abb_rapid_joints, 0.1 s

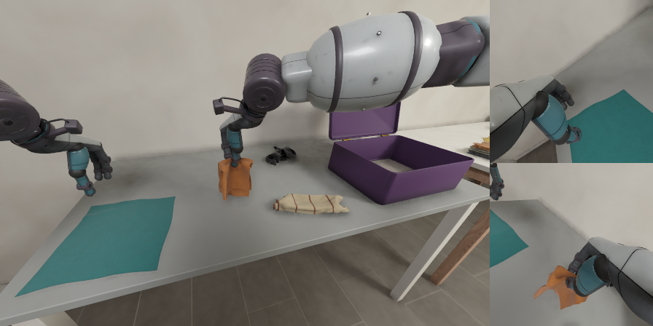R joints -15 133 63 116 80 -60 63, 749 -125 964, 0 1 -100, 98 18 1, 0, tips 22 51 151, 29 71 154, 7 69 154. L joints 122 58 -68 111 65 -82 47, 791 258 934, 1 0 -100, -100 6 -1, 56, tips 21 -20 153, 30 -96 155, 5 -96 155. Torso joints 235. Base. Head -16 28. Camera 279 -25 1209, 85 -24 -47, -28 -96 0
T_ROB_R: MoveAbsJ [-14.5,133.3,62.9,115.9,80.1,-59.6,62.7], vmax, fine, tool0;
T_ROB_R: g_MoveTo 0.0;
T_ROB_R: Set_thumb [21.9,51.0,151.2];
T_ROB_R: Set_index [29.3,71.3,154.1];
T_ROB_R: Set_middle [6.5,69.3,153.6];
T_ROB_L: MoveAbsJ [122.0,57.9,-67.5,110.8,65.0,-81.7,46.9], vmax, fine, tool0;
T_ROB_L: g_MoveTo 56.2;
T_ROB_L: Set_thumb [21.0,-19.7,153.3];
T_ROB_L: Set_index [29.8,-96.2,154.9];
T_ROB_L: Set_middle [5.5,-96.5,154.8];
Set_torso [235.2];
Set_base [0.0,0.0,0.0];
Set_head [-16.1,27.8];

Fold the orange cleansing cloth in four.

T_ROB_R: MoveAbsJ [-13.5,134.4,62.2,117.4,78.1,-63.5,71.2], vmax, fine, tool0;
T_ROB_R: Set_thumb [24.7,70.1,143.1];
T_ROB_R: Set_index [29.0,56.5,148.2];
T_ROB_R: Set_middle [6.8,62.8,150.5];
T_ROB_L: MoveAbsJ [122.0,57.8,-67.6,110.8,65.0,-81.7,46.9], vmax, fine, tool0;
T_ROB_L: g_MoveTo 55.9;
T_ROB_L: Set_thumb [21.1,-19.4,153.3];
Set_base [0.2,0.0,0.0];
